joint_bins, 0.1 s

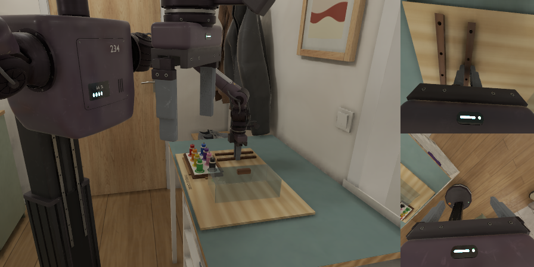R joints -31 146 51 99 -84 45 141, 465 -212 451, 0 0 -100, 0 -100 0, 110. L joints 63 87 -102 76 -51 7 -62, 317 608 26, 0 0 -100, 58 -81 0, 13. Torso joints 834. Base. Camera 623 -545 559, -37 87 -34, 92 40 1

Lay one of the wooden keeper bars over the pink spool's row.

128 128 128 128 128 128 128 255 129 129 129 129 126 128 128 0 128 128 128 128
